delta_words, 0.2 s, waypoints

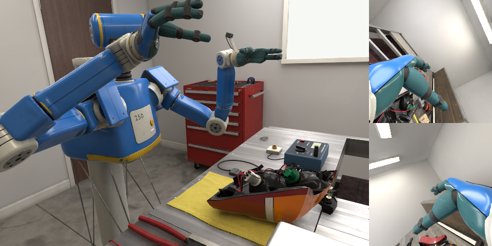R 32 -47 474, 97 6 -23, -19 -34 -92, 96, tips 15 -12 123, 21 106 124, 4 106 125. L 248 10 843, -15 -10 -98, -98 -12 16, 96, tips 15 12 123, 21 -106 124, 4 -106 125. Base. Camera 489, -2 27 96, 100 6 0

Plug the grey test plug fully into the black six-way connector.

R right 45 down 10 away 14 tipnear 9 ccw 8 tipleft 5i500500500m500500500 L right 0 tipaway 0 B500500500
